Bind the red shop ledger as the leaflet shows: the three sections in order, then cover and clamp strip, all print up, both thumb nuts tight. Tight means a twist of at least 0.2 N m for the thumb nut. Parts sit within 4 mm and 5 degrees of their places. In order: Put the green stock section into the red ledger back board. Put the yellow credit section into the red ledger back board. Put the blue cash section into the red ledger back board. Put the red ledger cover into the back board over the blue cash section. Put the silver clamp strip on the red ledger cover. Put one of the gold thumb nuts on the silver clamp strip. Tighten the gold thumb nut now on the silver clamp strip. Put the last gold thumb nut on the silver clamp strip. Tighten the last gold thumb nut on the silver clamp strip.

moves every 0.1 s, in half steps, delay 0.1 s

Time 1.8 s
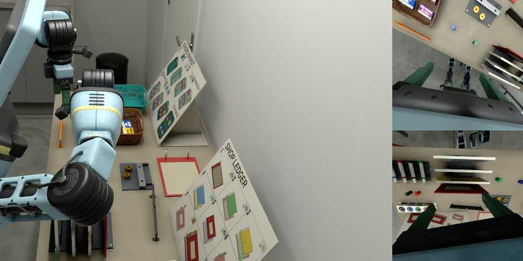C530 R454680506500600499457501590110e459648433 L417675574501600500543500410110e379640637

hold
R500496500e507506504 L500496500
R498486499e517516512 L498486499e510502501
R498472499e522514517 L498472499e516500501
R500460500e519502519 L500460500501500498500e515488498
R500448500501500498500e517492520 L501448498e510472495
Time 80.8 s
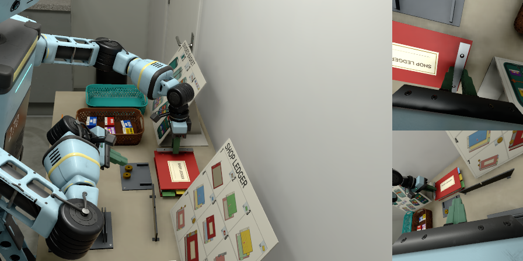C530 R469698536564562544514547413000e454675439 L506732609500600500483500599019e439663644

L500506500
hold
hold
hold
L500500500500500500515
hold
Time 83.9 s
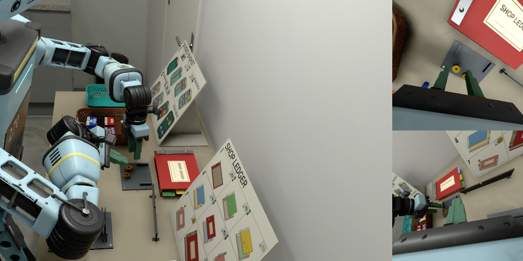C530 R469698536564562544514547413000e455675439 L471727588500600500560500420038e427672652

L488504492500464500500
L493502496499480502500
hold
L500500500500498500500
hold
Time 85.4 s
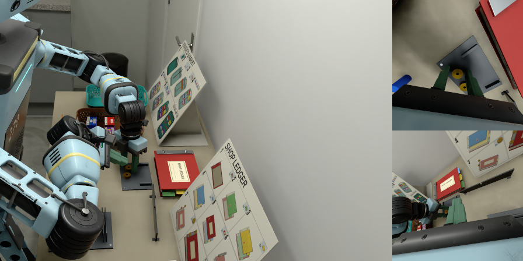C530 R469698536564562544514547413000e454675439 L469740587500600500578500437038e425678650

hold
L500500500500500500462
hold
hold
hold
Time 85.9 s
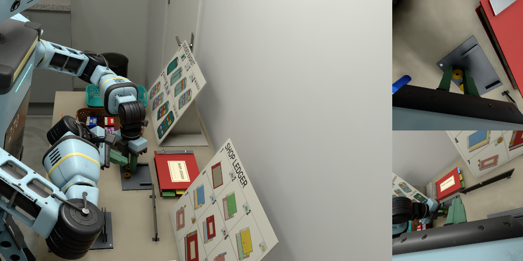C530 R469698536564562544514547413000e454675439 L469740587500600500578500437025e425678650

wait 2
R542510528 L507470504500492500500
R586520554 L521442513500480500500
R603524566 L553436533500456500500
R601524565 L579444554500428500500e516470503
R602522563 L595458563500412500500e520474496
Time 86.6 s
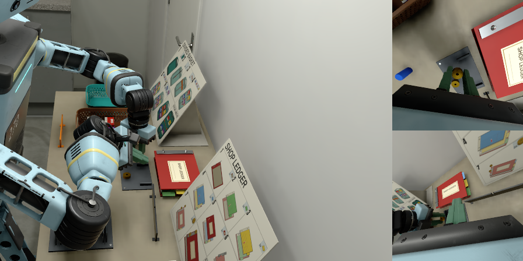C530 R492704551564563544514547413000e458675449 L482726596500600500597500474025e427673651

R600522563501502498500 L601476567500408500500
R594528561 L601492567500408500500
R584536553 L597504564500412500500
R560546537 L582510553501426498500
R533558521 L566510544503440499500
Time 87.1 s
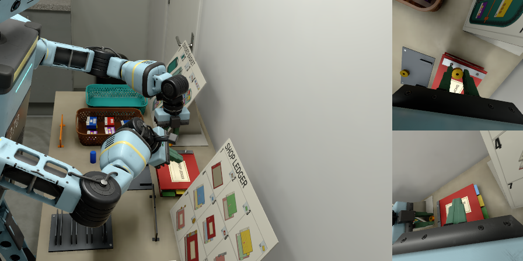C530 R512712564565562543514547413000e460675465 L504726612499600499589501546025e435672645

R514564509 L544508528503460499500
R504562501 L526504517501476498500
R500550500 L512502508501488498500
R500536500
R498532499
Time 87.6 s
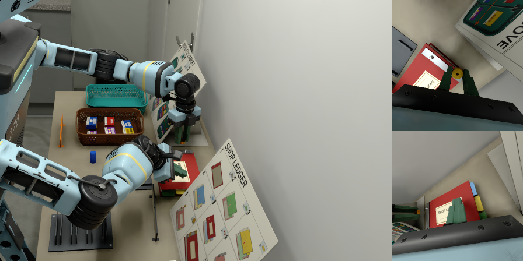C530 R514727566565562544514547413000e457682468 L511726616500600500576500565025e438671641

R498530499
R500518500 L500502500
hold
hold
hold
hold
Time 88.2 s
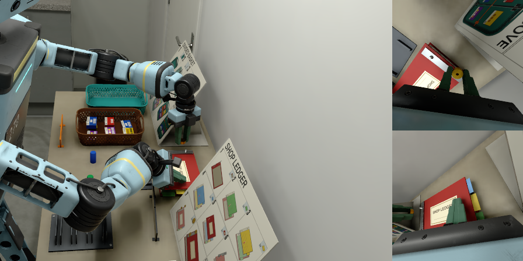C530 R514731566565562544514547413000e456684469 L511727616500600500577500564025e438671641

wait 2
L507502492
L512504483
L515504478
L516504482
L513506485e513494485
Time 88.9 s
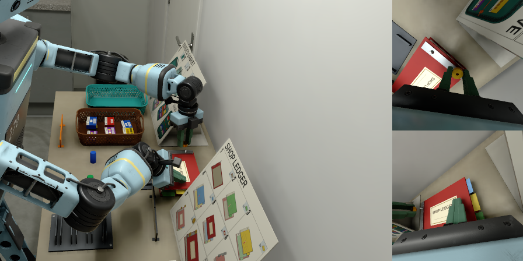C530 R514731565565562544514547413000e456684469 L514728612500600500577500564025e441672637

L507506492
L504506495
L501508498
L500508500
L499508502
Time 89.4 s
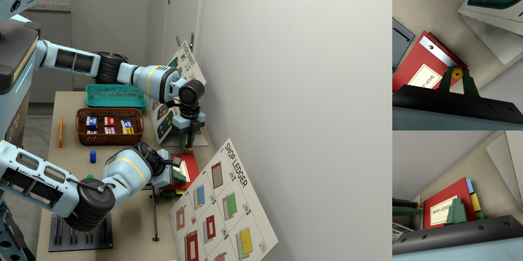C530 R514731566565562544514547413000e456684469 L515730611500600500577500564025e442672635

hold
L500502500
hold
hold
L500502500500550500500
L500506500500600500500
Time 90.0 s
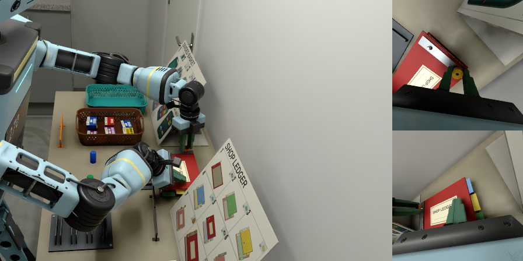C530 R514731566565562544514547413000e456684469 L515731611500600500585500552025e442672635

L501504498500616500500
L500502500501618498500e503486505
L498502499501618498500
L498502499500618500500
L498502499500618500500
